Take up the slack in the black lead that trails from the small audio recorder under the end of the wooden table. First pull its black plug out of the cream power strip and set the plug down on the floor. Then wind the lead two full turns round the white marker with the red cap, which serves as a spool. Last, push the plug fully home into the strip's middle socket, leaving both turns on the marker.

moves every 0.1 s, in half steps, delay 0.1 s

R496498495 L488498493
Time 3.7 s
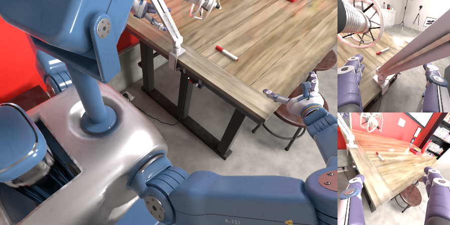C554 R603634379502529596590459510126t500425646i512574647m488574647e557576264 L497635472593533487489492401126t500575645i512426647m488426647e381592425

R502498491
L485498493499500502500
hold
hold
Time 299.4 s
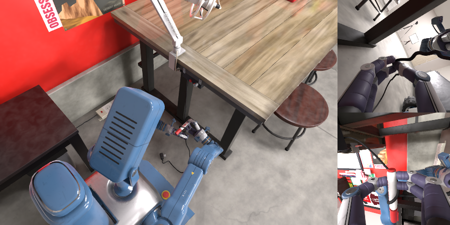C554 R533776434431475568482597517011t500483631i512511630m488510630e538729350 L536822431592510462488416448000t500508645i512495647m488500646e462740431

R506510515508518499500 L531510428488484483500
R509512517510518497500 L526502427485484483500
R514512521511520496500 L523492424482484484500
R518514526514522495500 L520484425480484487500
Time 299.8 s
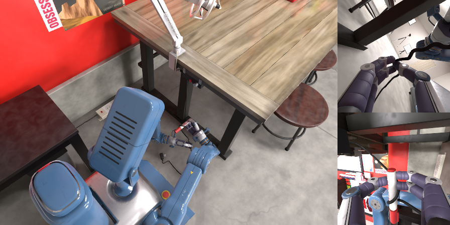C554 R535778437440471575486596525011t500483631i512511630m488510630e537732351 L543824416596495474482413453000t500508645i512495647m488500646e476747421

R521516529515524494500 L510472432479484488500
R524516531515526491500 L501466443477486490500
R524512531514524488500 L498464460478490496500
R519508528511520489500 L499464479481494498500
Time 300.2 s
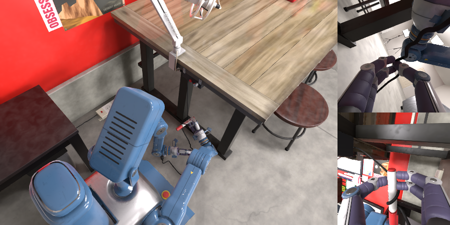C554 R540782444451466580496593537011t500483631i512511631m488510629e538739353 L546820403598483487480409465000t500508645i512495647m488500646e488748407

R514504521509518492500 L497468490484496501500
R508504516506514495500 L498476496489498501500
R504500508 L500486497
hold
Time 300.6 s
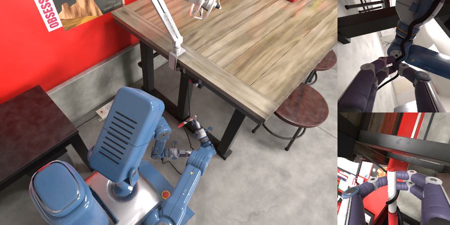C554 R543784449458463583507590544011t500483631i512511631m488510629e537745354 L545814400598483493481405474000t500508645i512495647m488500646e491743400

R498498499500502500500
R498498499
hold
hold
R502498507502504497500 L495488504496500502500
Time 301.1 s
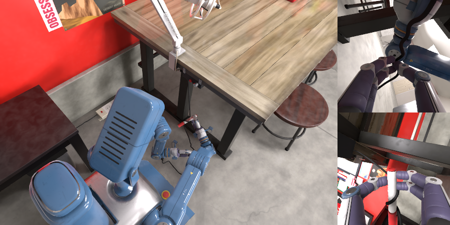C554 R544784449459463583507590544011t500483631i512511631m488510629e537745354 L545813400598483493481405475000t500508645i512495647m488500646e491742400

R507500513505508494500 L491476508492502504500
R508502519509512489500 L491466515487504507500
R510500523509516485500 L490458520484506511500
R512500527509516482500 L490448523482508514500
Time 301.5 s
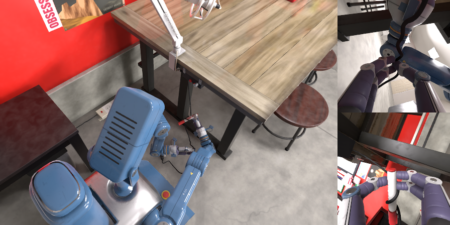C554 R546785454462461584518586547011t500483631i512511631m488510629e537749354 L543807403599487491486402484000t500508645i512495647m488500646e488733402

R512496527508516481500 L492442524481512518500
R513498523508516481500 L495440526482514519500
R510496520506514479500 L494436528482516519500
R508496516502512481500 L494434531484518521500
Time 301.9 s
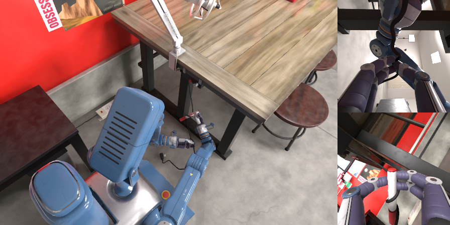C554 R549785459465461586533580550011t500483631i512511631m488510629e537754354 L542797408599497484497400497000t500508645i512495647m488500646e481720405

R504494511501510483500 L494432531486518522500
R504492508501508483500 L493432532487518520500
R504494505498506483500 L491434531487520520500
R503492502496504482500 L490434535488522521500
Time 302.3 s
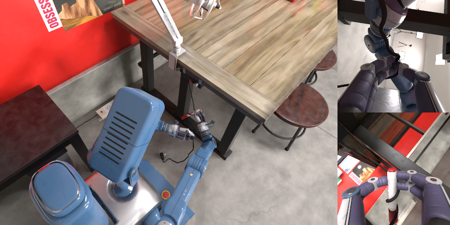C554 R551784463466465587546575548011t500483631i512511631m488510629e537755354 L540783414595509471512401508000t500508645i512495647m488500646e463703410

R500492500495504484500 L489436537491522521500
R500494497494502488500 L487446533492518517500
R498494496496500489500 L489456527493516515500
R499494494495500491500 L491466521495514514500
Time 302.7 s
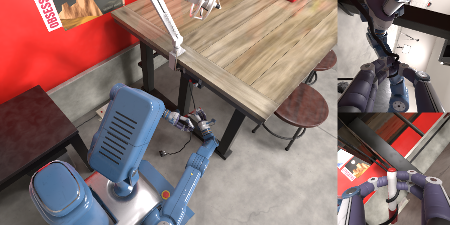C554 R551783463464473589556571544011t500483631i512511630m488510629e538751354 L537770422587520455529405512000t500508645i512495647m488500646e446695414

R498496493495500494500 L492474517497510510500
R496496495 L494484508
hold
hold
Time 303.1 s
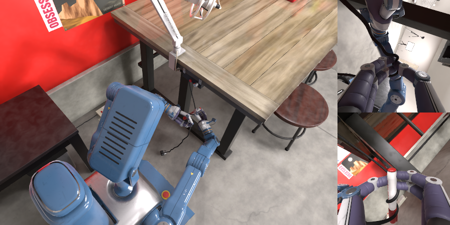C554 R551783463463476590557570542011t500483631i512511630m488510629e538748354 L536767425584524451534407512000t500508645i512495647m488500646e444694414

hold
hold
hold
hold
